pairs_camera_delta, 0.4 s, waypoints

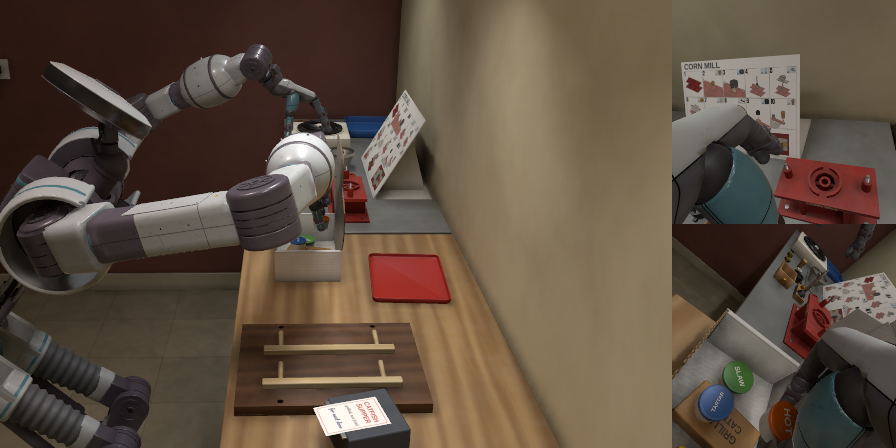R -38 -13 1905, 18 90 39, 6 -40 91, 21, tips 22 27 153, 23 83 155, 9 55 83. L -86 -280 2208, 18 98 12, -81 22 -54, 119, tips 22 14 152, 30 -130 154, 6 -130 154. Base. Camera 866, 3 -92 -40

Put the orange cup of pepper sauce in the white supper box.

R: position x=-4 y=+43 z=+16 rotation rx=+0.1 ry=-0.9 rz=-0.5 grip=-15 thumb thumb_x=+0 thumb_y=+5 thumb_z=-1 index index_x=+0 index_y=-5 index_z=-1 middle middle_x=+0 middle_y=+0 middle_z=+0 | L: position x=+0 y=+0 z=+1 rotation rx=+0.1 ry=+0.1 rz=+0.0 | base forward=+0 left=+0 turn_left=+0.0
